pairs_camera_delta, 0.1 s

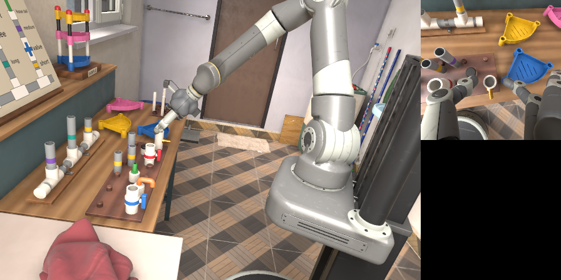R -182 -56 1120, -68 59 44, 21 -42 88, 53, tips 0 -39 176, 30 122 159, 0 38 178, -30 122 159. Base. Camera 544, 15 -90 -42

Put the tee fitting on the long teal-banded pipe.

position x=+0 y=+0 z=+1 rotation rx=+0.0 ry=+0.1 rz=-0.1 grip=-2 thumb thumb_x=+0 thumb_y=+2 thumb_z=+0 index index_x=+0 index_y=+3 index_z=-3 middle middle_x=+0 middle_y=-2 middle_z=+0 ring ring_x=+0 ring_y=+3 ring_z=-3 | base forward=+0 left=+0 turn_left=+0.0
